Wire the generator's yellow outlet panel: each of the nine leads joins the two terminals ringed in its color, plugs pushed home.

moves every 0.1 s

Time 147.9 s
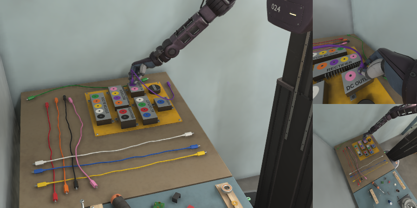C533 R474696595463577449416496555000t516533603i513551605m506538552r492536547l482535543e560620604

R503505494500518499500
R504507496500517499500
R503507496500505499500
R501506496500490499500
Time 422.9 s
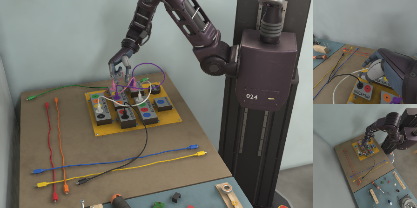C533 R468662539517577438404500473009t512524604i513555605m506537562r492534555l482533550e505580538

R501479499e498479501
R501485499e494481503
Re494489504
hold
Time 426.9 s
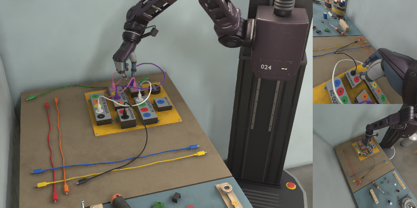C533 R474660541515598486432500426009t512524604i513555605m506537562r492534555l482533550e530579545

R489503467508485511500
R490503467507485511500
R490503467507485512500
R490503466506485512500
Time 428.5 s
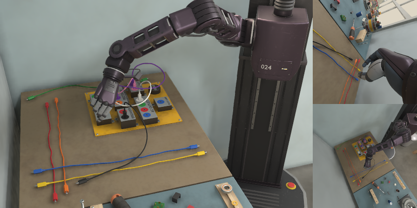C533 R454666492452588497504498400009t512524604i513555605m506537562r492534555l482533550e532599522

R489505469498486514500
R490507469497486514500
R490515471496486513500
R490525472496486512500e487542490
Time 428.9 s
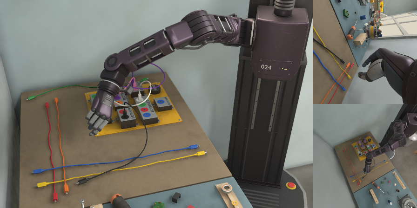C533 R449670478438576482526498403009t512524604i513555605m506537562r492534555l482533550e528608520

R489536473496487511500e490558487
R490544473495487511500e489568490
R491545476495489510500e486566498
R493541480495490509500
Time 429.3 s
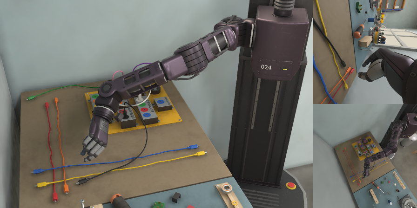C533 R444687467432566468541497409009t512524604i513555605m506537562r492534555l482533550e524631516

R496530486496493507500e489544507
R498518492498495504500e493531507
R500507496
R501502499499499501500
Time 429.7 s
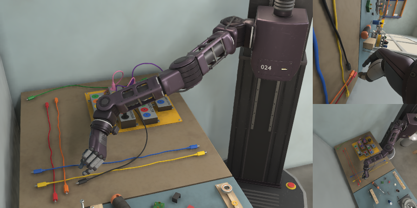C533 R443693464431562462547498412009t512524604i513555605m506537562r492534555l482533550e521644518

hold
hold
hold
R500507501
R500515502500499500500e495519506
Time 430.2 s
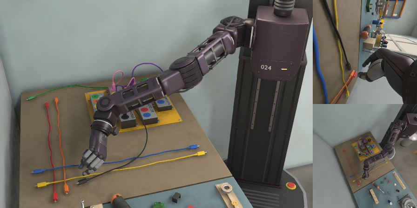C533 R443694464431561461547497412009t512524604i513555605m506537562r492534555l482533550e521645519

R500522503500498500500e493523509
R501521502
R501515500
R503508498
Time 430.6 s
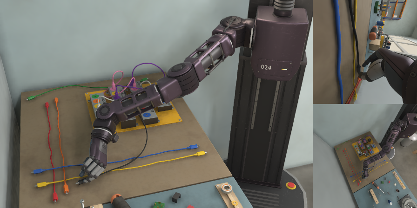C533 R443702464432562460548497413009t512524604i513555605m506537562r492534555l482533550e519652522

R504502495
R505500494
R505499494
R505500495
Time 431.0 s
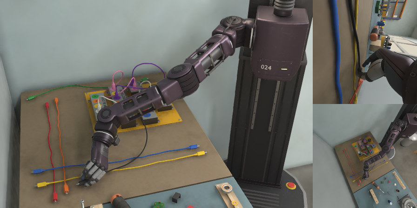C533 R444703462432562460548497413009t512524604i513555605m506537562r492534555l482533550e519653522

R503501498
R501502501
R500503503
R500503503t501500500
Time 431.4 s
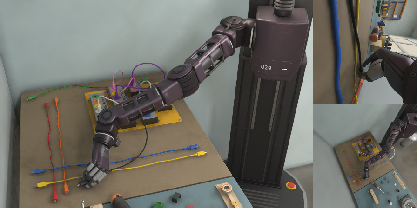C533 R444704461432562460548497412009t512524604i513555605m506537562r492534555l482533550e519653522

hold
hold
Rt502500500
hold
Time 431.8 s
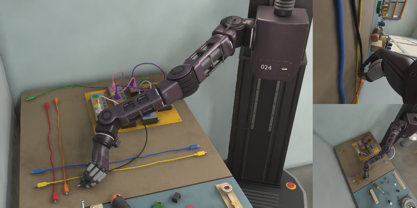C533 R444704462432561460548497413009t511524604i513555605m506537562r492534555l482533550e519654522

Rt503500500
Rt501505500i500495500
R501501500
Ri500495500
Rt501505500i501494500
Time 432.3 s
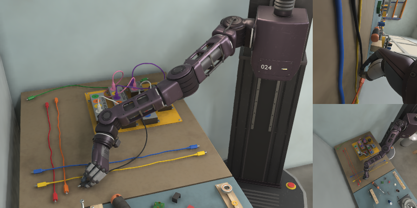C533 R444704461432561460548497413005t511527604i513552606m506537562r492534555l482533550e519654522

Rt502504499i501494499
Rt503515494i503484493m500500498r500500498l500500498
Rt504525489i505474487m500500497
R500501502501500500500t504527487i506472485r500500497l501500498
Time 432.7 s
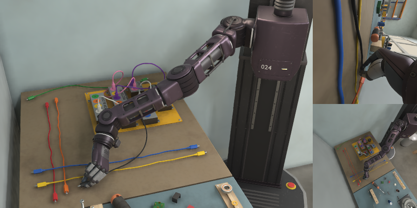C533 R444704461432561460549497413002t512530604i513550606m506537561r492534554l482533549e518654522

Ri506472485m500500497l501501498
Rr500500498
Rm500500497r500500498l500500498
Rr500500498l500500498
hold
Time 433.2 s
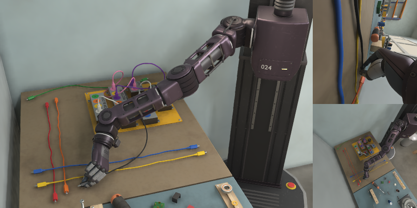C533 R444704461432562460549497413000t512531603i513550605m506537556r492534551l482534546e518654522

Rm500500498r500500498l500500498
R501499501t503524489i505473486m500500498r500500498
R501494502
R501485503501501499500t503523490i505474487m500500498r500501499l500501499
R501476505502503497500t503519492i504478490m500501498
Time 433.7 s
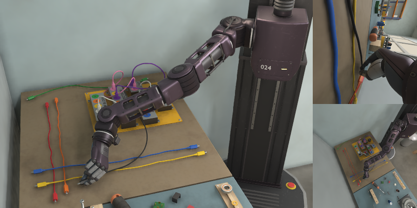C533 R444703462432562461548497412000t512531604i514549605m506537554r492534548l482534544e519652521

R501469509503506494500t501512496i502485494r500501499l500501499
R502465513505509490500t501510497i502489496l500501499e508468489
R501464516506512488500r499501499
R501464517506513486500t500512496i502488496
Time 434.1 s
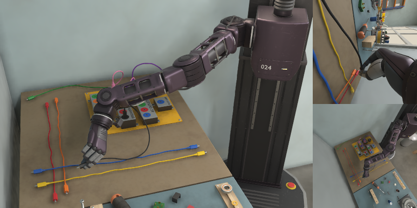C533 R444691466436572472538497408002t513529604i513549605m506538552r492535547l482535543e523641517

R500465519505513485500t500511496i501489496
R500465519505513485500i502489496r500501500
R500465519505513485500
R501465519504513485500
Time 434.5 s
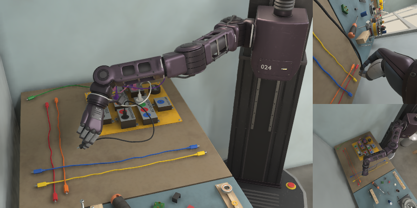C533 R444676475450586489519498402002t512529604i514549605m506538552r491536547l482535542e524631516

R500468520503513485500e493475509
R500472522502514484500
R500479525501514484500
R500485527501513484500e490484512
